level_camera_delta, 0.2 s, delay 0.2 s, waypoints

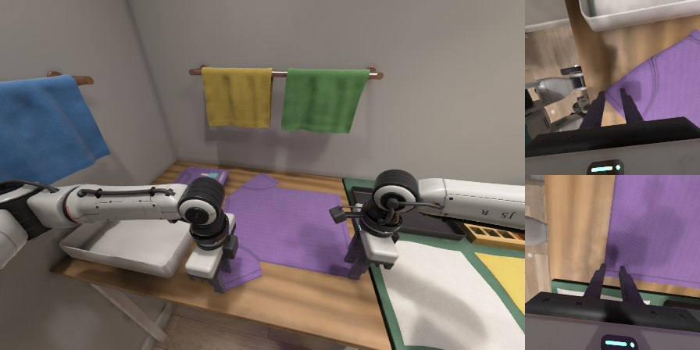R 233 460 240, 0 100 0, 19 0 98, 32. L -97 458 212, 0 100 0, 19 0 98, 36. Base. Head 10 35. Camera 1259, 0 57 82, 100 0 0

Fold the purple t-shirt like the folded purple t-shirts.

R500502500500499500500 L500501500 B500500500 E501500
